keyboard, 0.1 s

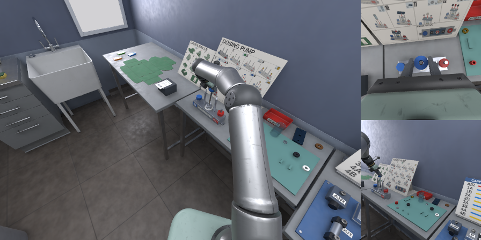R 198 529 745, 47 81 35, 60 0 -80, 38. Base. Camera 729, 0 74 67, 100 0 0

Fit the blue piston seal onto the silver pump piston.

> f8 x4
